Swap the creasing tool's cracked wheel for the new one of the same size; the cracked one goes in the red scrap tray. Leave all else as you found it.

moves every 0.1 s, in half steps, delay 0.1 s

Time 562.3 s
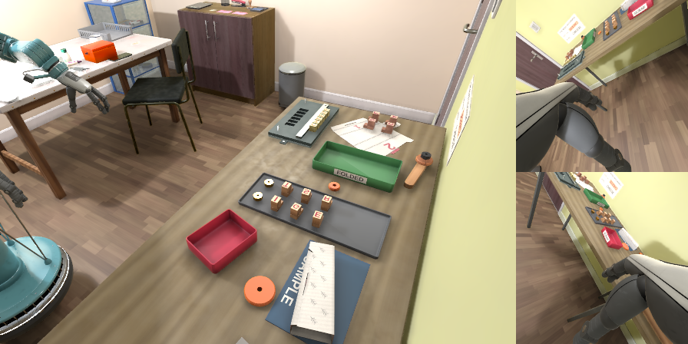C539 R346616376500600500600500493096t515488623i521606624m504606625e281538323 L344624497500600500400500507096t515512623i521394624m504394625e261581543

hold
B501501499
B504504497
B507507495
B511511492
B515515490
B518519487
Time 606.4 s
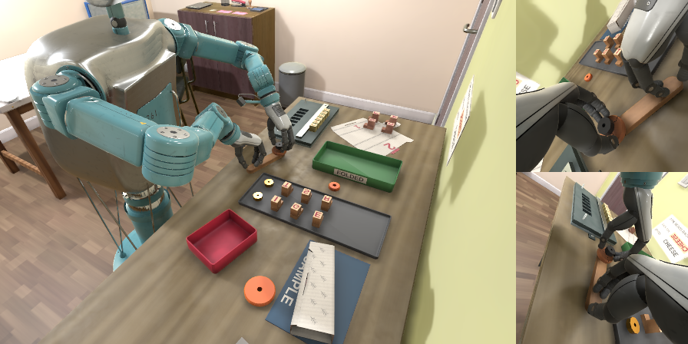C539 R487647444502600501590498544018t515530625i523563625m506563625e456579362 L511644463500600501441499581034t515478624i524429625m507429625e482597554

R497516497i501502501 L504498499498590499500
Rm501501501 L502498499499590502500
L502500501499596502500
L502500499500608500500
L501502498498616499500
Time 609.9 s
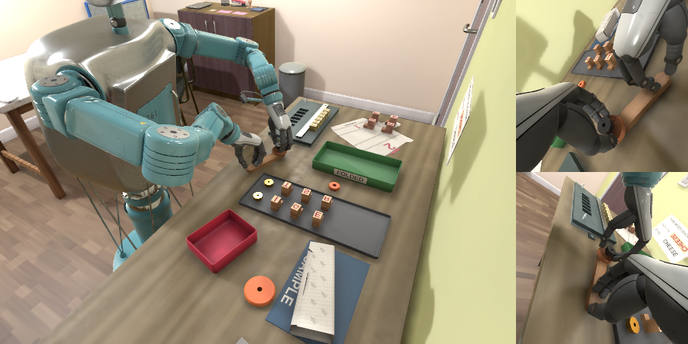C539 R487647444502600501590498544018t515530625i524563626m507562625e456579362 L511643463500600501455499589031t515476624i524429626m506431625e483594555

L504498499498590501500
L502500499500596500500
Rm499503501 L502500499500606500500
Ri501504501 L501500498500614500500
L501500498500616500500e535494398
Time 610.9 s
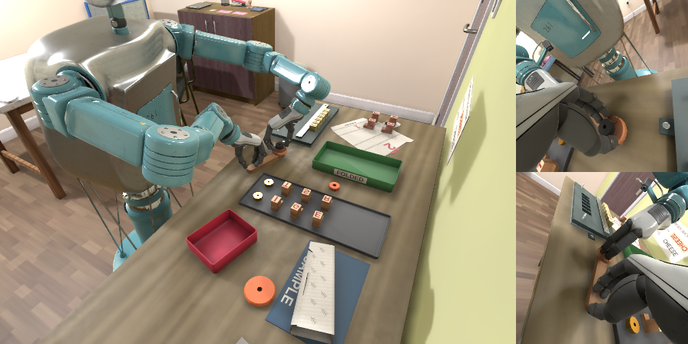C539 R487647444502600501590498544018t515530625i524563626m506563625e456579362 L512643463499600499599501516032t515476624i524430626m506430625e495589519

L502502501502528499500i500502500m500503500
L502502501t500494498i499503499m500503499
L502500501500502500500t501487497i499506498m500506498
Ri501503500 Lt502480494i498509497m500508496
Rm500502500 Lt501483495i499507498m500507497
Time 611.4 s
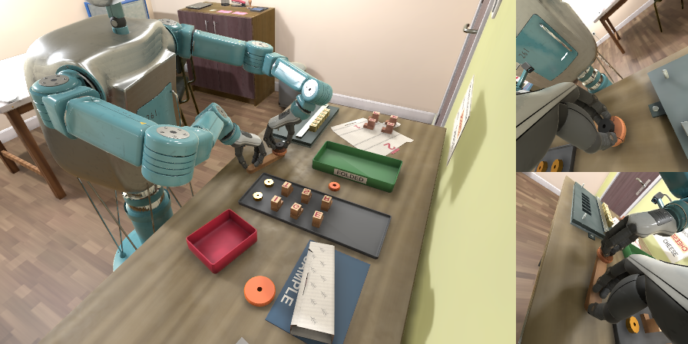C539 R487647444502600501590498544018t515530625i524563626m506563625e456579362 L512643463500600500599500489021t515472624i524436625m506435625e495587512

Lt501483495i499508498m500508497
R496514499
Lt501483495
L499500498t501482494
R496516499m500502502
Ri500503502 Lt501481494i498509498m499509497
hold
Li499509497
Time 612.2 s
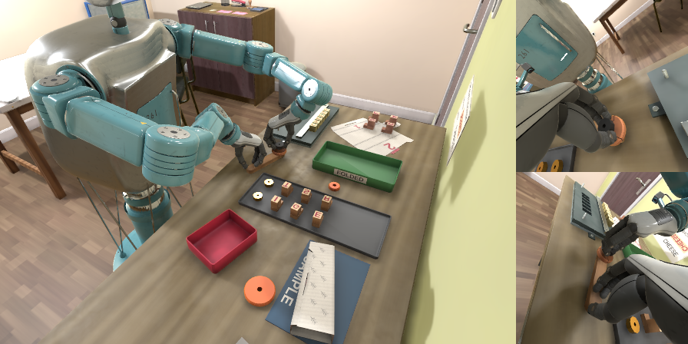C539 R487647444502600501590498544018t515530625i524563625m506563625e456579362 L512643463500600500599500489018t516470624i524437625m506436625e495587512

R497516497 L501500498500496500500
Rm501503501 L501500498500472500500
L501500498500444500500
Ri501504501 L500500500500416500500
R497514497m500503501 L500500500500396500500e490512602
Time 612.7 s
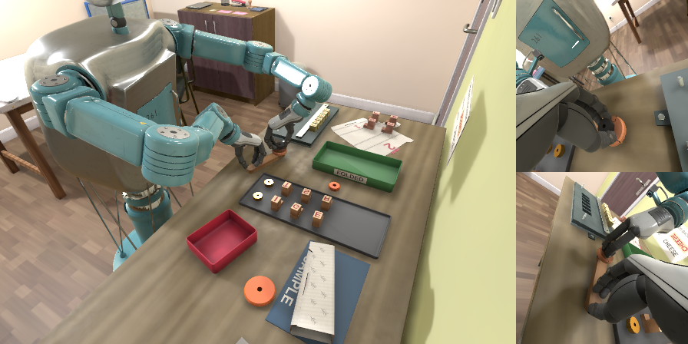C539 R487647444502600501590498544018t515530625i524563625m507563625e456579362 L512643463500600500599500516018t516470624i524438625m506436625e495588516

L500500500500386500500
L500500500500384500500
L502500501498384499500
L502500501498386499500e466490592
L502500501499394502500
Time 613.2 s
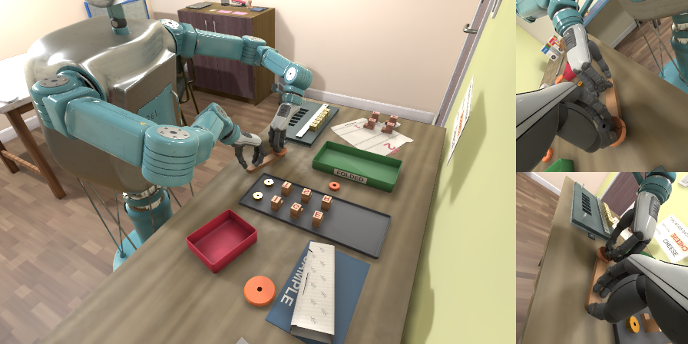C539 R487647444501600501590498544019t515530625i524564626m507564625e456579362 L512643463501600501538499593018t515470624i524438625m506436625e490591543

R498516499m500501501 L502500501499404502500
L502502501500408500500e477514533
R497516497 L502502501500408500500e475548513
R497516497 L502502501500402500500e476566495
L504502499500394500500
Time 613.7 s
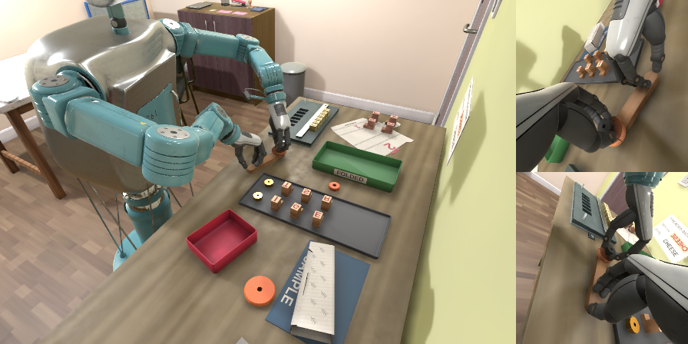C539 R487647444502600501590498544019t515530625i524563625m507564625e456579362 L511643463499600500454499589018t515470624i524438625m506436625e483593555

L504500499501390498500t501485495i498506498m500507497
L504500499501402498500t500495498i499502499m500502499
Rm499501501 L504500501499428498500t500501500i500499500m500499500
L504500501500484500500t500501500i501499500
Ri500504501 L502500501502538501500t500501500i500498500m500498500
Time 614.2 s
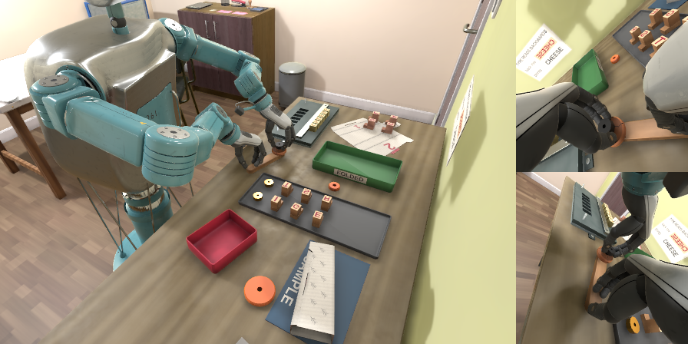C539 R487647444502600501590498544019t515530625i524563625m506564625e456579362 L511643463500600499405500531021t515472624i524437625m506435625e483606544

L502500501502582501500t500501500i500498500m500497500
Rm500501501 L502502501499604502500t499505500i500494500m500494500
L502502501498608501500t499505500i500494500e502446542
L500500500498604501500e516430522
Rm501500501 L502498501498598499500e523440501
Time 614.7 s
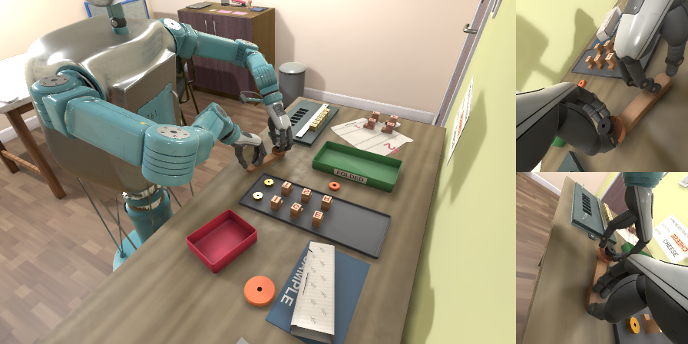C539 R487647444502600501590498544018t515530625i524563625m506564625e456579362 L511643463500600501453499588032t515477624i524430625m506429625e482598554

L506496500498594499500
L505498497498596501500
Ri501505501 L503498497498604501500
L501500498498612501500
L501500498500616500500
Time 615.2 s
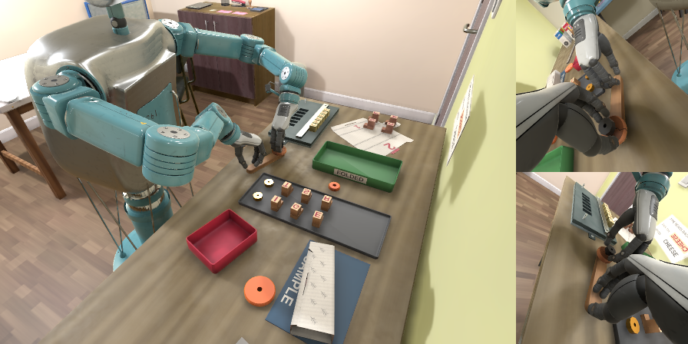C539 R487647444502600501590498544018t515530625i524563625m506563625e456579362 L512643463500600500540500592034t515478624i524429625m506428625e488591547

L501500498500616500500e532488393
L501500498500616500500
Rm500501501 L502500501501612498500t500496500i499502500m500503500
L502500501501596498500t500495500i499504500m500505500
L502500501502566499500t500495500
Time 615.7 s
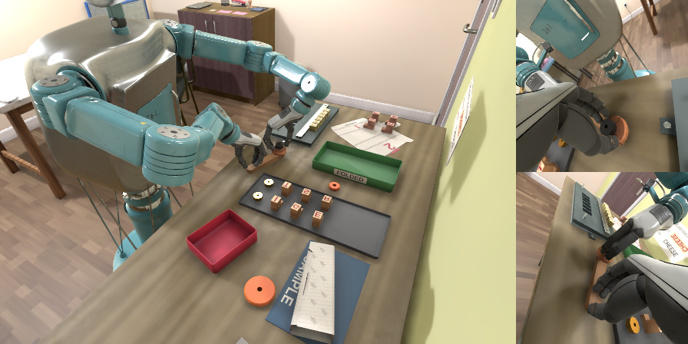C539 R487647444502600500590498544018t515530625i524563625m507563625e456579362 L511642463500600499599501514031t515477624i524430625m506430625e495589521

L502502501502510499500t500496500i500504500m500505500
L502502501502456499500t500496500i500504500m500505500e499500537
L501502502500416500500t500501500
Rm500501501 L502502501500394500500t501498499i500499500m500500499
L502502501500384500500t502490497i500502499m500503498e478514613
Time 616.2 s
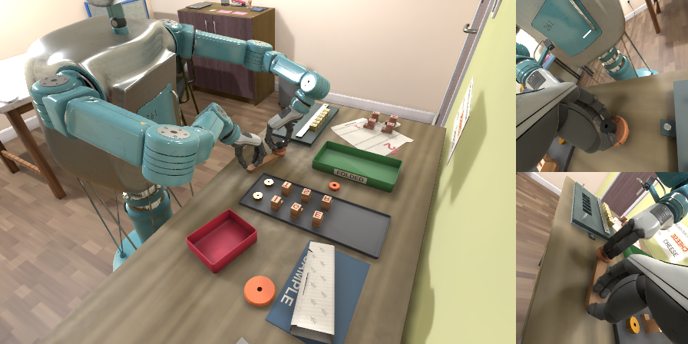C539 R487647444502600501590498544018t515530625i524563625m507563625e456579362 L511642463500600500594500535022t514474624i524435625m506437625e495589521

L502502501500382500500t503481495i499506498m500506497
Ri501505502 L500502500499382502500t502480494i499508498m500508497
L498500499498384501500i499509497e466492592
L498500499498390499500m500508497
L496500499498398499500e470510551
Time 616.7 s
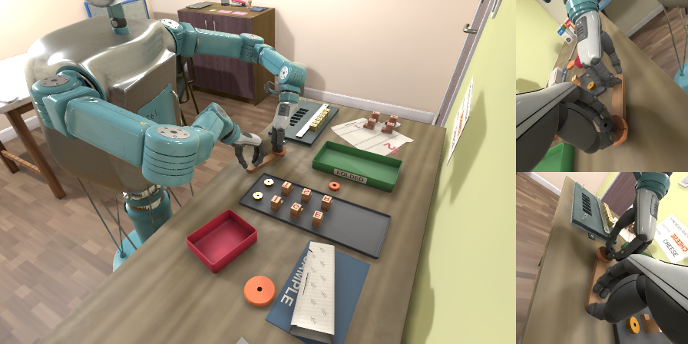C539 R487647444502600501590498544018t515530625i524563626m506563625e456579362 L512643463500600501517499598018t514470624i524436624m506437624e488590548

L497500497498402501500t503481494i498508498e467546527
L497502497498400501500e467572505
Rm500502501 L499500498498394499500e477572485
L499500496499388498500
L501500496499394498500t503490498i500505499m500505499
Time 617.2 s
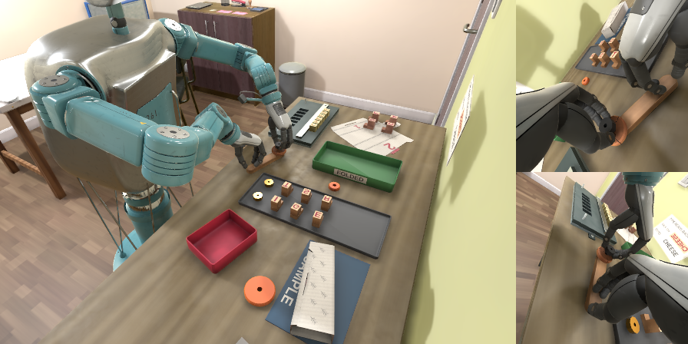C539 R487647444502600501590498544018t515530625i524563626m506563625e456579362 L511643464499600501433499574018t513470624i523436625m506437624e481601553

L501500496499410498500t500499500i500501500m500501500
L499500496498436499500t500501500i500499500m500499500
L499500498500468500500t500501500i500498500m500498500
Ri501506501 L501500498500490500500t501501500i500498500m500498500
Lt501502500i500497500m500498500
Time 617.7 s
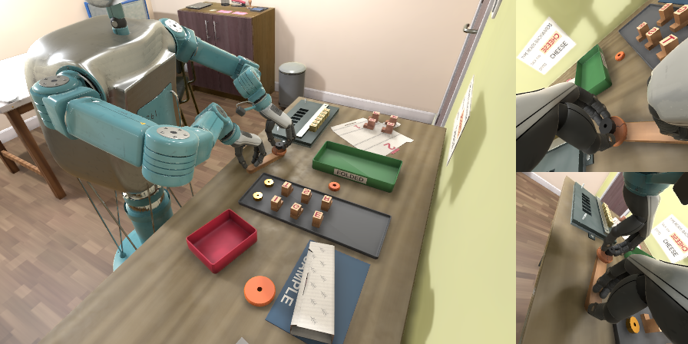C539 R487647444502600501590498544018t515530625i524563626m506563626e456579362 L511642463500600500403500525023t512473624i524434625m506435625e482610542

Rm500502500 Lt501504500i500497500m500496500
Lt501504500i500498500
Li500499500m500497500
R499514498 L502502501i500498500m500498500
Lt501501500m500498500
L502504501
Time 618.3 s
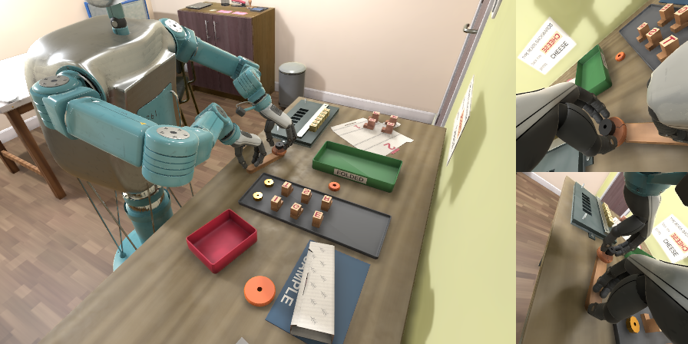C539 R487647444501600501590498544019t515530625i524564625m506564625e456579362 L511642463500600500403500525032t513477624i524430625m506430625e482610541

R499516498i500505501m500500501
Lt501500500i500499500
hold
L502500501500502500500
L502500501500524500500
L502500499500552500500
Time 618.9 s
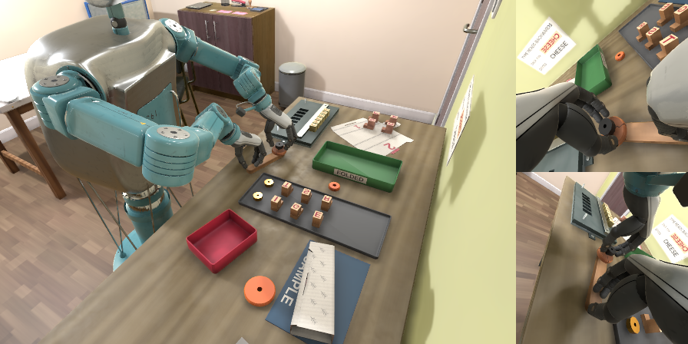C539 R487647444502600501590498544019t515530625i524563625m506564625e456579362 L512643463500600500404500527033t515477624i524429625m506429625e482610541

L502502501500582500500
L500502500500602500500e495452559
Ri501505502 L500500500499608502500
L502500501499606502500e518432524
L504500501498600501500e524438503
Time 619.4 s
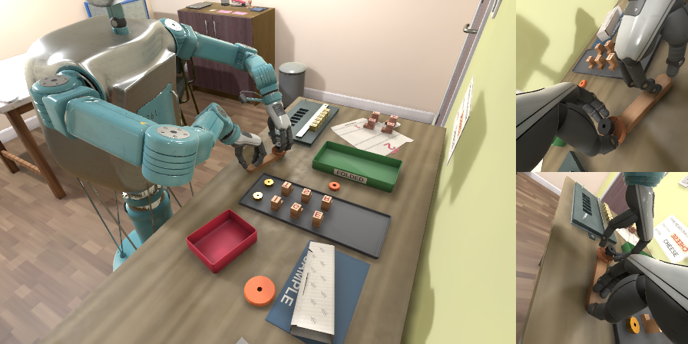C539 R487647444502600501590498544018t515530625i524563625m506564625e456579362 L511643463500600501453499588033t515477624i524429625m506429625e481601553

R497516497 L506498500498596501500
L502500499498600501500
L501500498498608499500
L501500498498614499500
L501500498500616500500
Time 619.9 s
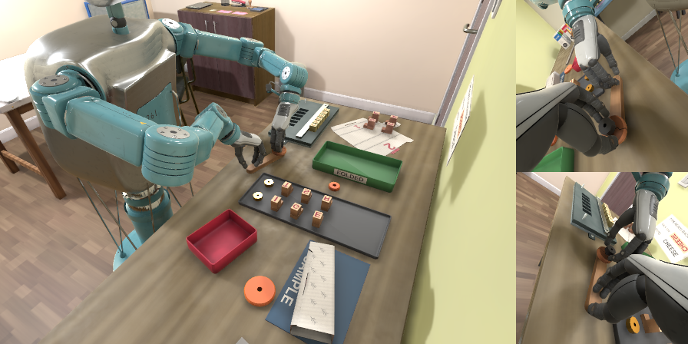C539 R487647444502600501590498544018t515530625i524563626m506564625e456579362 L512643463500600500542500591033t515477624i524429625m506429625e488594546

L501500498500616500500e535484391
R497514497 L500500500500618500500
Ri501506501m501500500 L502500501502612499500t500497500i500503500m500503500
L500500500502594499500t500496500i500504500m500504500e510476413
L502500501502560499500e507472448
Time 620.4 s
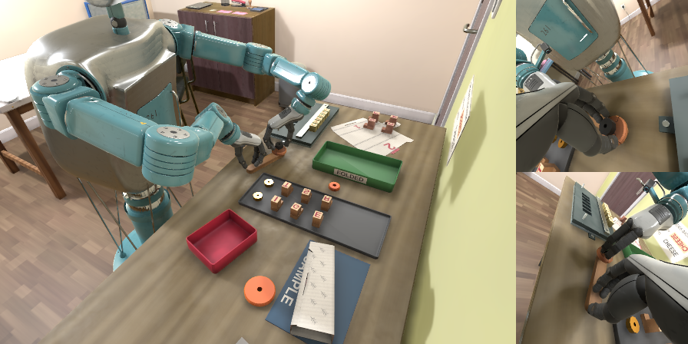C539 R487647444501600501590498544019t515530625i524564626m507564625e456579362 L512642463500600499599501512031t515476624i524430625m506431625e495591520

L502502501502504499500t500497500i500504500m500504500
R498516499 L502502501502452501500t500497500i500504500m500504500
Ri501504501m499500501 L501502502500412500500t500497500m500504500
L502502501500392500500t500501500i500499500m500500501
L502502501500386500500t501493498i500503499m500502499
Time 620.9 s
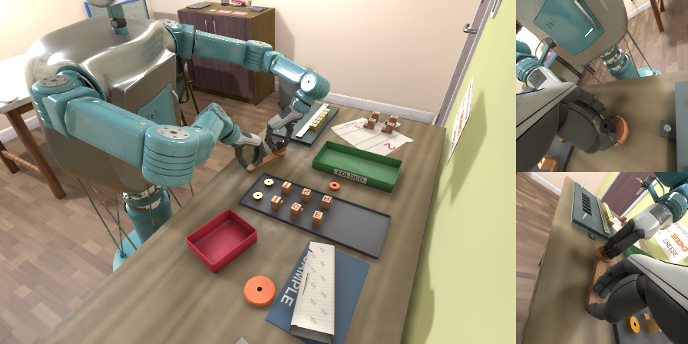C539 R487647444502600501590498544018t515530625i524564625m507563625e456579362 L512642463500600500592500538022t514473624i524435625m506436625e495589522

L502502501500384500500t502485496i499506498m500506497e471506610
Ri501505501 L499500502500382500500t503480494i499509497m499509496
L500500500498386499500t502482495
L500500500498394499500t502482495i499510498
Rm500502501 L498500499498402499500m500508497e473504548
